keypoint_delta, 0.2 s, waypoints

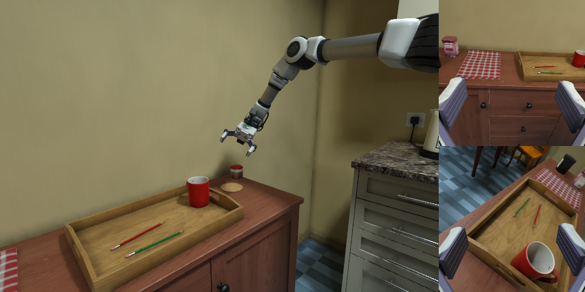R 50 185 810, -43 33 -84, -85 -45 27, 96. L -75 91 4, -60 7 80, 80 -5 60, 96. Camera 412, -1 22 98, 100 2 0

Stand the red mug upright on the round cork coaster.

R499517482443484501462514567 L500500500501500499501500499
